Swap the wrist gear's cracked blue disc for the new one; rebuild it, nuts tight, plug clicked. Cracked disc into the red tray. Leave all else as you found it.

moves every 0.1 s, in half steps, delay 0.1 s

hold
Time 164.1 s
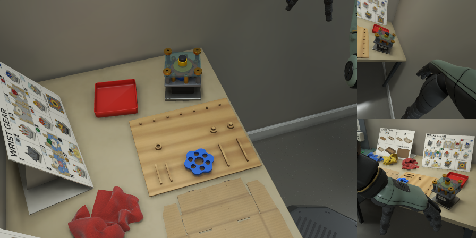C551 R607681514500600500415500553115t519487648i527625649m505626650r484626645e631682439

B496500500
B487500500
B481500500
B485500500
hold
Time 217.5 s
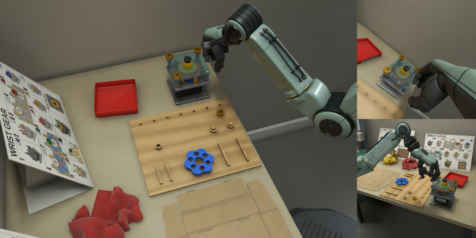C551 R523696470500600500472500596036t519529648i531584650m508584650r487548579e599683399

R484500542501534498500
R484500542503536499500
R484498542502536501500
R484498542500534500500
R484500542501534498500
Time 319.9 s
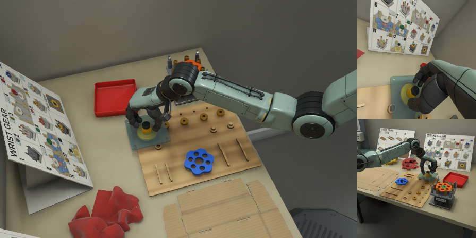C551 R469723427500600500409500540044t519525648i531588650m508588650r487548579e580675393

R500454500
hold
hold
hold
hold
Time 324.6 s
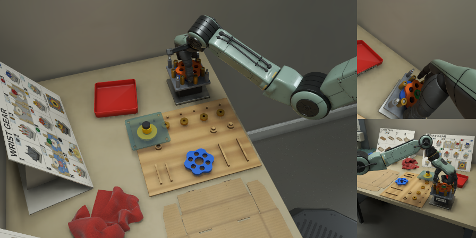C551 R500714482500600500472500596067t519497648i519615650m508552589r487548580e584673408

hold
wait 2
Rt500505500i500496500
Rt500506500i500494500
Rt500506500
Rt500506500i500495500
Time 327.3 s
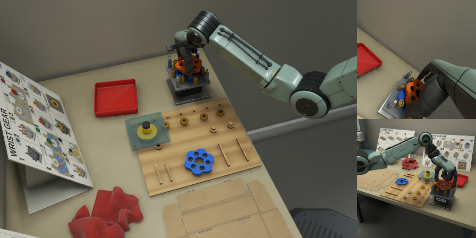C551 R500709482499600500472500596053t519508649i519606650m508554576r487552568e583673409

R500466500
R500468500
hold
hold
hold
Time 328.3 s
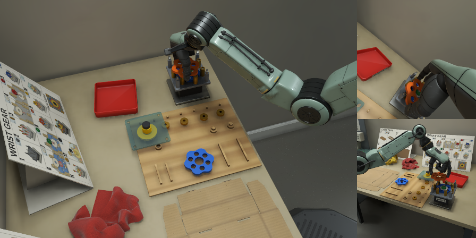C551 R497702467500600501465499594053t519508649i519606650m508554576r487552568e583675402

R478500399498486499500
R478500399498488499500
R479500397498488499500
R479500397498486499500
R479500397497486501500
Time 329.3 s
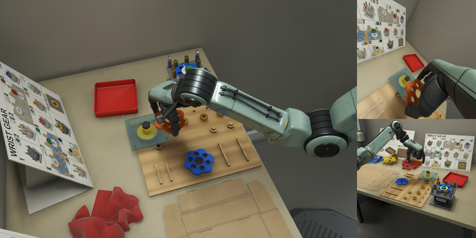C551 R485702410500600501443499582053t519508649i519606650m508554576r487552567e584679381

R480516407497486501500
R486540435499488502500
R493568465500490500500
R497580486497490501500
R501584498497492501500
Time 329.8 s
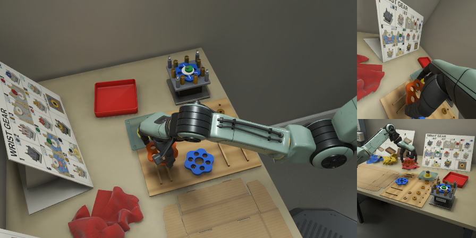C551 R480711390500600501433500575053t519508649i519606650m508554576r487552567e585680374

R502584504499492502500
R501580503499494502500
R501562503499496502500
R501542503
R502522501
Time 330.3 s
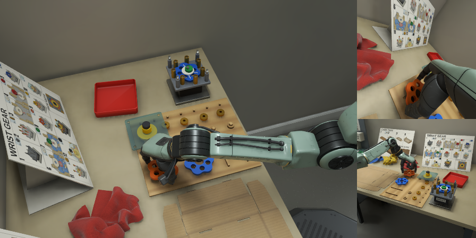C551 R480732389500600500428501570053t519508649i519606650m508554576r487552567e590682375

R502506501
hold
hold
hold
Rt501526498i503474499
Rt500509500i501491500
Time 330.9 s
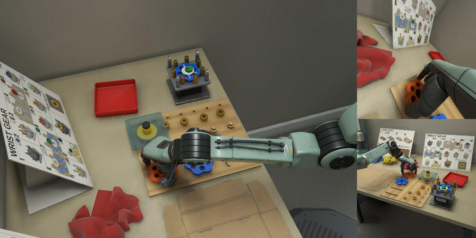C551 R480735389500600500428500570053t519508649i519606650m508554576r487552567e591682375

Rt500499500i499500500
Ri499501500
Rt500499500
Ri500501500
Rt500498500i500502500
Rt500492500i500506500m500499504r500499504
Rt501491500i501508500m500498508r500498506
R500500500t501494500i501505500m500498509r500499506
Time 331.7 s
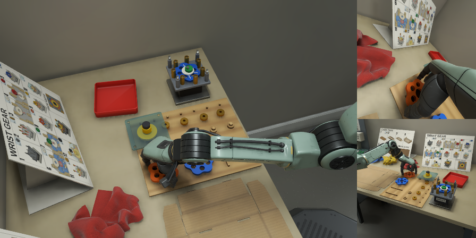C551 R480735389500600500428500570061t519502649i519611650m508554577r487551568e591682375

Ri501500500m500499508r500499507
Rm500500505r500499506
Rt500501500i500499500m500500503r500499505
Rm500500502r500499503
hold
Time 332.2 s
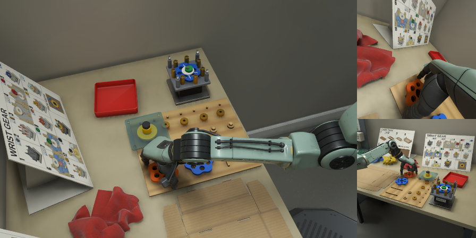C551 R480735389500600500428500570068t519496649i520615650m508552588r487549578e591682375

R500494500500498500500
R500464500500494500500
R500432500500492500500
R500416500500490500500
R500416500501490498500
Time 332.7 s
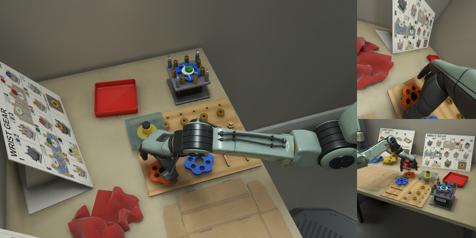C551 R480725389499600500425500566067t520497649i520615650m508552589r487548580e591682376

R501416503501490498500
R502418508500488500500
R505430534500484500500
R513448562499480497500
R517472586499478497500
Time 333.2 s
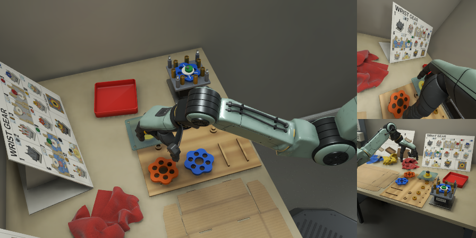C551 R481704394499600500417499556067t520497649i520615650m508552589r487548580e588681378

R520490600500478500500
R523500604500480500500
R522500601500480500500
R522500601500480500500
R521500603500480500500
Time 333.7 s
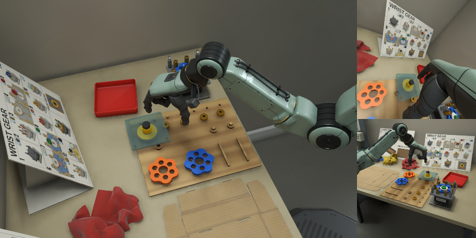C551 R487701421500600500407500537067t520497649i520615650m508552589r487548580e590681389

R521500603500480500500
R523500604500480500500
R522498601500480500500
R522500601500478500500
R521500603502478501500
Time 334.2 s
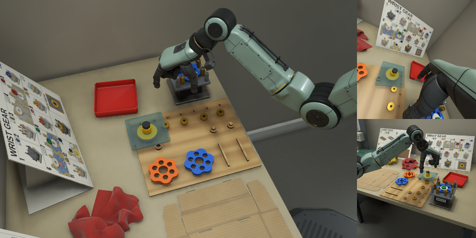C551 R493701450500600500402500518067t520497649i520615650m508552589r487548580e590678404

R521500603502480501500
R522498601500480500500
R523500599500480500500
R519510583500484500500
R513518562500488500500
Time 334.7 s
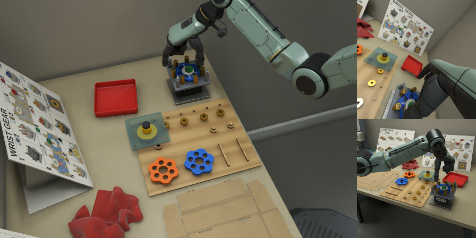C551 R499702477500600500400500498067t520497649i520615650m508552589r487548580e587669422

R507514538502492501500
R505508519502496501500
R502504508
R501500503
hold
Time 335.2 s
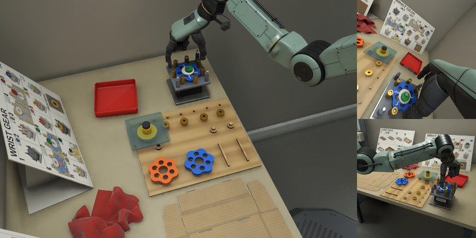C551 R501705485500600500400500492067t520497649i520615650m508552589r487548580e586664429

hold
R500520500
R501540503
R502548501
R500546500
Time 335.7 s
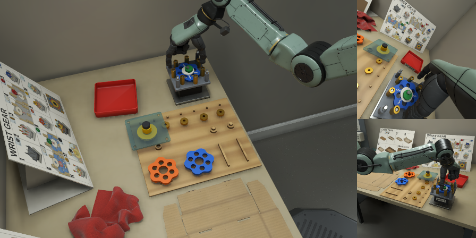C551 R501711485500600500400500492067t520497649i520615650m508552589r487548580e587664429

R500536500
R500524500
R501512498
hold
hold
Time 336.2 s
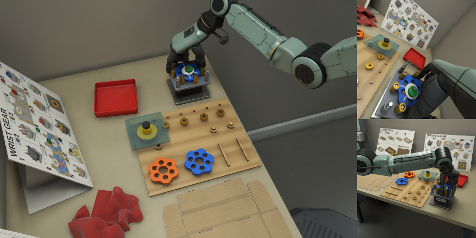C551 R501718485500600500400500492067t520497649i520615650m508552589r487548580e587665428

Rt500502500i500498500
Rt500505500i500495500
Ri500495500
Rt500505500i500495500
Rt500504500i500495500
Rt500504500i500495500
Rt500504500i500495500
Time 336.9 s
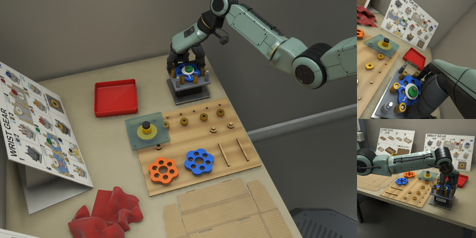C551 R501718485500600500400500492057t520504649i520608650m508552589r487548580e587665428

Rt499500500i500499500
Rt500509500i500490500m500500499r500500498
Rt501520500i501480500m500500496r500500496
Rt502527498i502473498
Rm500500496r500500496
Rt501528498i502473498m500500496r500500497
Rm500500496r500500497
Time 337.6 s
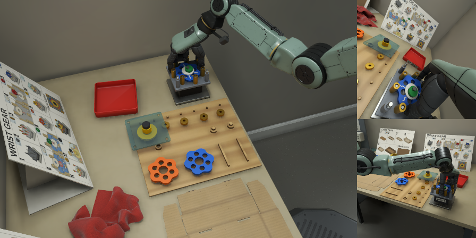C551 R501718485500600500400500492052t520507649i519604650m508552585r487548575e587665428

Rm500500496r500500497
R500498500
R500492500m500500496r500501497
R500484500
R500478500
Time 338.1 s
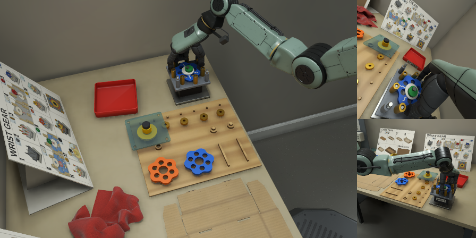C551 R501717485500600500400500492052t519507649i519604650m508552579r487549571e587665428

R500478500m500501498r500501498
R500480500
R500478500
R500472500m500501499r499502499
R500464500
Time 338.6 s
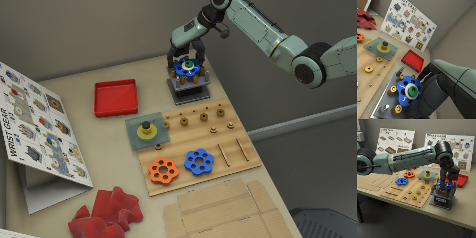C551 R501711485500600500400500492052t519507649i519604650m508553576r487550568e587665428

R500458500
R500460500
R500474500
hold
hold
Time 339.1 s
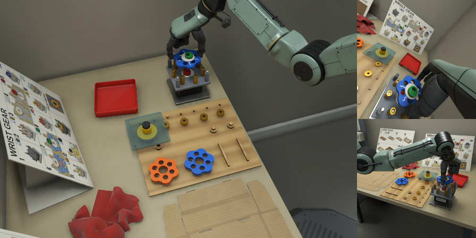C551 R501702485500600500400500492052t519507649i519604650m508554575r486552567e586664429

hold
R511500474500498500500
R526500448
R531500435500496500500
R531498435
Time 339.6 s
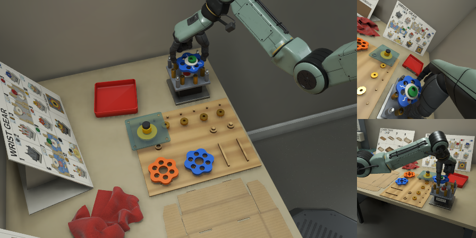C551 R505702478500600500400500491052t519507649i519604650m508554575r486552567e589668425

R529500438498496499500
R529502438498494499500
R529502438498494499500
R529500438498496499500
R530500436498496499500
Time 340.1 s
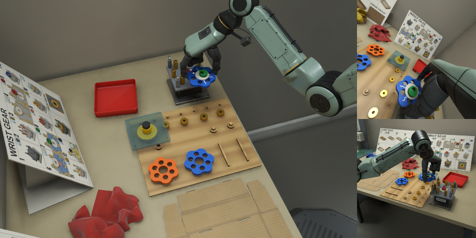C551 R513702461499600500401499487052t519507649i519604650m508554575r486552567e597677414

R530502436498496499500
R529502438498496499500
R531500439498494499500
R531500439
R529500438498496499500
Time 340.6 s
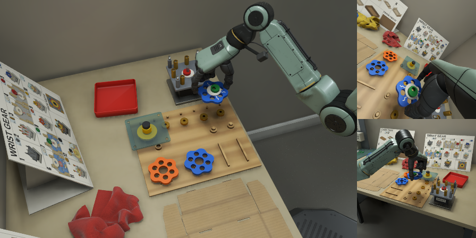C551 R521702444499600500401499483052t519507649i519604650m508554575r486552567e605684402

R529500438498494499500t500527498i503473498
R529500438
R529500438498496499500
R529500438498496499500
R530502441498496499500
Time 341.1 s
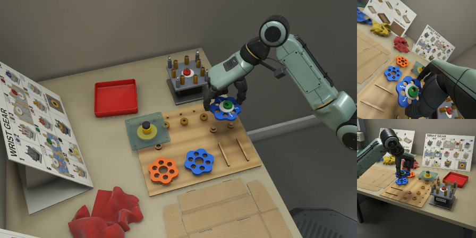C551 R529702426500600500402500479052t518507649i519604650m508554575r486552567e614688392

R529508442498494499500
R523520451
R517536461500496500500
R512548477500496500500
R506552490
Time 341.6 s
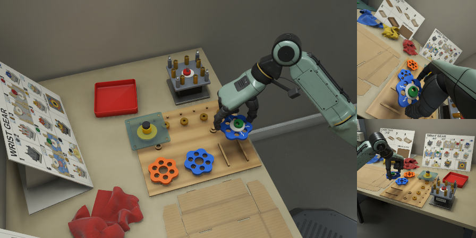C551 R536708413500600500403500475052t518507649i519604650m508554575r486552567e625690382

R501554498498498499500
R500554500500496500500t503527498
R500554500
R500554500500498500500
R500552500
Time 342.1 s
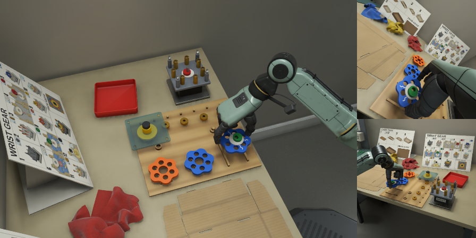C551 R536723412500600500404500473052t519507649i519604650m508554575r486552567e630691378

R500550500502498501500
R500542500
R500530500
R501516498
hold
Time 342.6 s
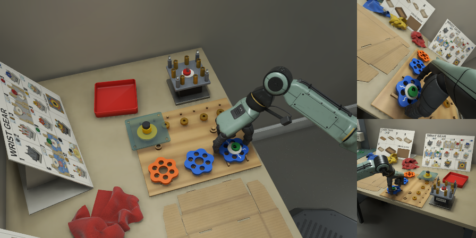C551 R536734412500600500404500472052t519507649i519604650m508554575r486552567e632691376

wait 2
Rt501514500i501486500
Rt500501500i500500501
Rt500499500i500501500
hold
Rt500499500i500500499
hold
Rt500496500i500505500m500500501r500500501
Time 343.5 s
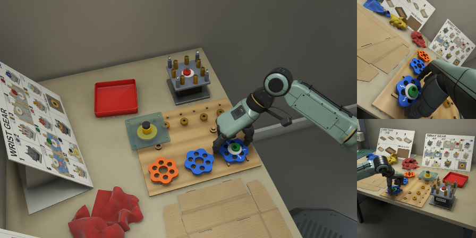C551 R536734412500600500404500472056t519505649i519606650m508554575r486552567e633691376

Rt500491500i500510500m500499506r500498505
Rm500499507r500499506
Rt500496500i500504500m500500507r500499506
Rm500500507r501499506
Rm500500506r501498505
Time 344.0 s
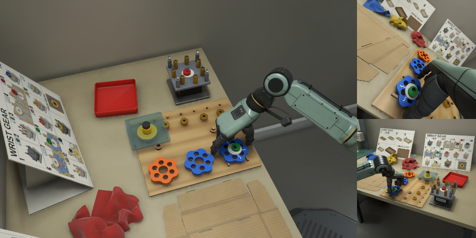C551 R536734412500600500404500472069t519496649i519616650m508553583r486550574e633691376

Rm500499505r500498504
hold
Rr500500502
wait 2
R500464500500506500500t501502500i501498500
R500428500500512500500t501507501i501493501m500500499r500500498
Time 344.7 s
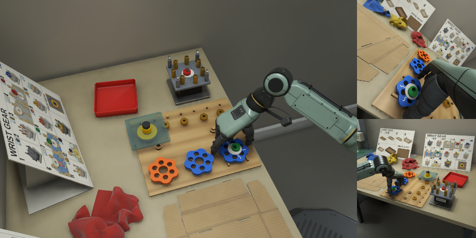C551 R536734412500600500404500472068t519496649i519615650m508552589r487549580e633691376

R500414500500514500500t500501500i501500500m500500501r500500499
R500414500498516499500i500502500r500499500
R497416501498516499500m500500501r500500501
R492420497500518500500
R469434490500526500500t500499500
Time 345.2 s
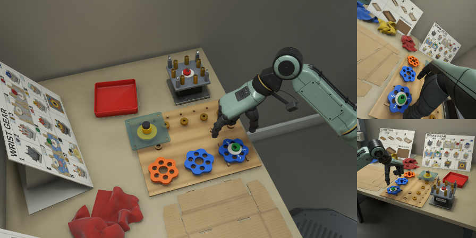C551 R536712412500600500401500485065t519499649i520614650m508552590r487548579e630691378

R444452480498532499500
R426476471498534499500
R420496469500536500500
R424516471502536501500
R436536474502534501500
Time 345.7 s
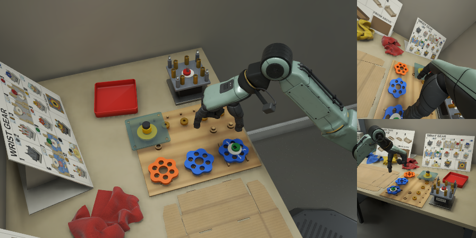C551 R520702407501600500401501516067t519498649i520615650m508552590r487549580e619690382

R460560485499528502500
R483576494499520502500
R498580499501516503500
R503570499502512501500
R504550500502506501500
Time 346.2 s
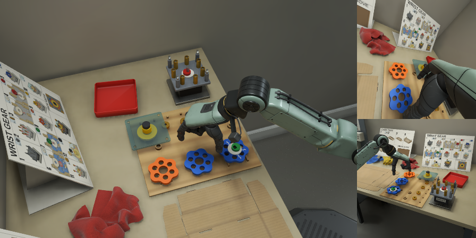C551 R510717403500600500408501539066t519498649i520615650m508552590r487549580e619690380

R502528501501504503500
R500512500
R502504501500500500500
hold
hold
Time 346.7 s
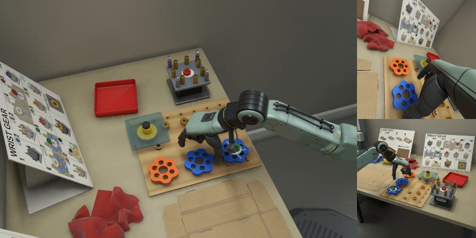C551 R511725403500600500410500543067t519498649i520615650m508552590r487549580e622690379

hold
R500516500
R500534500
R503540499500498500500
R500536500
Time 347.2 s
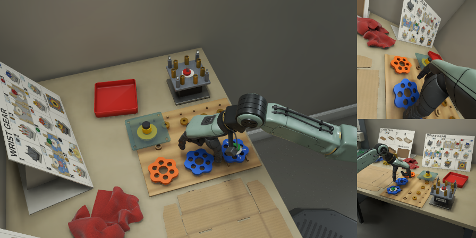C551 R511729403500600500409500542066t519498649i520615650m508552590r487549580e622690379

R500526500
R500516500
R500508500
hold
hold
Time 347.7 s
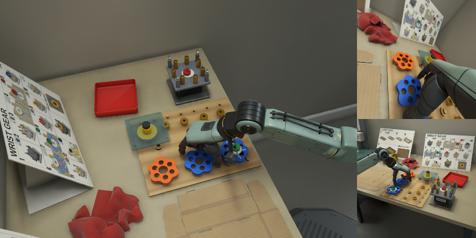C551 R511735403500600500409500542066t519498649i520615650m508552590r487549580e624690379

Rt500503500i499497500
Rt500504500i499495500
Rt500504500i500496500
Rt500504500i500496500
Rt500504500i500496500
Rt500504500i500496500
Rt500504500i500496500
Rt500504500i500496500
Rt500505500i500494500m500500499
Rt501520500i502479500m500500497r500500497
Rt502535496i504465496m500499496r500500496
Rt502539495i504462495m500500496
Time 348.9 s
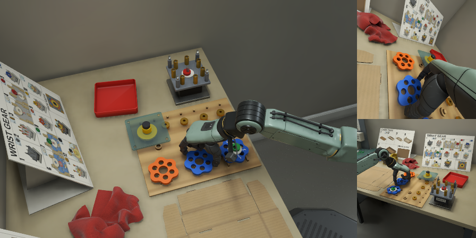C551 R511735403500600500409500542053t519506649i519605650m508552589r487549579e624690379

Rt503541494i504461494m500500496r500500497
R500488500m500500496r500500497
R500470500m500500496r500500497
R500448500500496500500m500500496r500500497
R500432500500494500500m500500496r500501497
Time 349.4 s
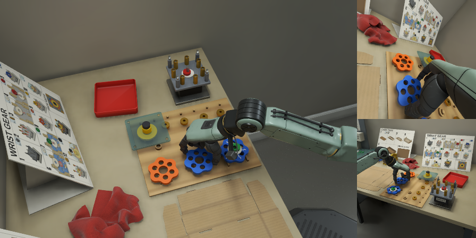C551 R511731403500600500409500542051t520508649i520604650m508552582r487549573e624690379

R500422500500494500500
R500420500499494497500m500501497r500501497
R499422506499492497500
R497422517500490500500
R495438539500490500500m500501499r500501498
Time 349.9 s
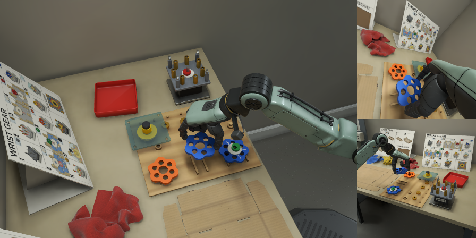C551 R511711403500600500407500536051t520508649i520604650m508553577r487550569e617690380

R492462570499488497500
R488482591499486497500
R487494600500486500500
R487500600500486500500
R488500599500486500500
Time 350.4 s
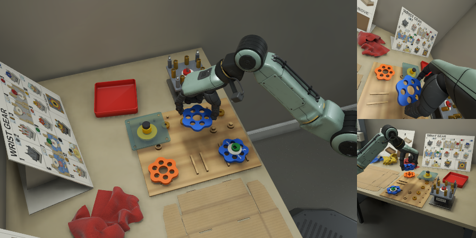C551 R508701423500600500403500524052t520508649i520604650m508554576r487551567e606687389

R489498597502486501500
R488498599502486501500
R488500599500486500500
R488500599500486500500
R488498599502488501500
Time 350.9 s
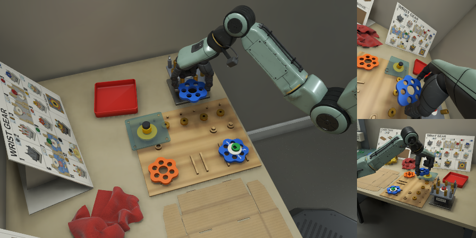C551 R505701450501600499400501510052t520508649i520604650m508554576r487551567e597681404

R489498597502488501500
R489500597502486501500
R489500597502486501500
R490510581502490501500
R493532550502494501500
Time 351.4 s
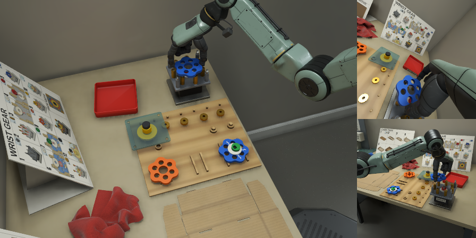C551 R502702477501600500400501496052t520508649i520604650m508554576r487551567e588668424

R497540524502496501500
R499528509
R500512504t504540494r500501500
hold
R500502500
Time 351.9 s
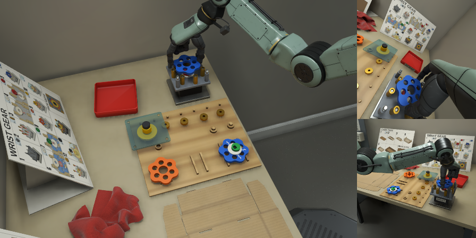C551 R501709485500600500400500493052t520508649i520604650m508554576r487551567e587664429

hold
hold
hold
hold
R500502500496500502500
R501504503493500503500
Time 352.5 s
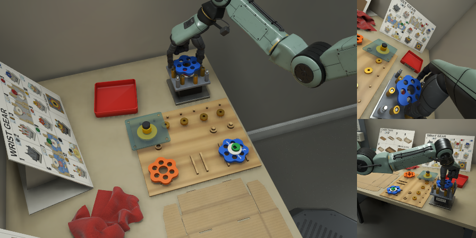C551 R501709485500600500400500493052t520508649i520604650m508554576r487552567e587665428

R501506503
R499504502
R498502499
R498502499
R501502498
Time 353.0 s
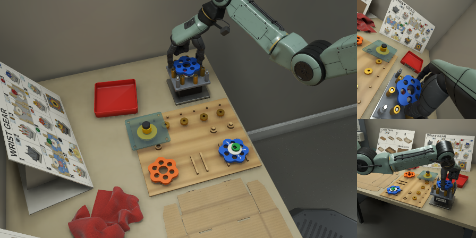C551 R501710486499600497400499493052t520508649i520604650m508554576r487552567e587664430

R503502499
hold
R502502501
R502504501
R499504502
